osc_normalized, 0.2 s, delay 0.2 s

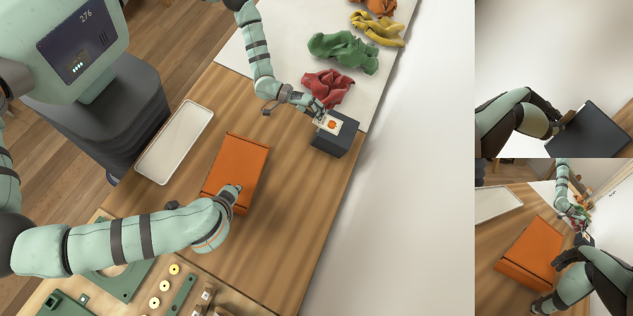R 545 -138 152, -1 -9 -100, 11 99 -9, 61, tips 13 2 105, 18 76 106, 4 76 105. L 661 278 83, 85 0 -53, -53 0 -85, 0, tips 13 -33 104, 18 -43 106, 3 -44 105. Base. Camera 608 -256 780, -14 36 -92, 87 48 6

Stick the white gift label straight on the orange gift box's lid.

[0.002, 0.001, -0.001, 0.000, 0.000, 0.000, -0.53, 0.000, 0.000, 0.000, 0.000, 0.000, 0.000, 0.000, 0.000, 0.000, -0.044, 0.001, 0.085, 0.000, 0.000, 0.000, 1.00, 0.000, 0.000, 0.000, 0.000, 0.000, 0.000, 0.000, 0.000, 0.000, 0.000, 0.000, 0.000]
